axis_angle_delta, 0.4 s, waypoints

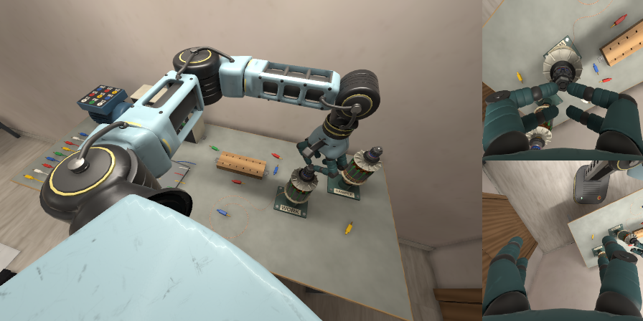R 273 -389 589, 0 0 -100, 0 100 0, 112, tips 19 -66 131, 19 66 131, -19 66 131, -19 -66 131. L 454 84 234, 0 0 -100, 21 98 0, 9, tips 19 12 109, 19 -13 109, -19 -13 109, -19 13 109. Base. Head 42 54. Camera 107 48 645, 43 39 -81, 67 -74 0

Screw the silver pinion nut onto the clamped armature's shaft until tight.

right position: 0.0 0.1 0.0
left position: 0.0 0.5 -0.2; rotation: 0.00 0.00 1.00 14.0; gripper: 0.9; thumb: 0.0 0.0 0.0; index: 0.0 0.1 -0.1; middle: 0.0 0.7 0.0; ring: 0.0 -0.7 0.0
base: 0.0 0.0 0.0
head: -0.1 0.0
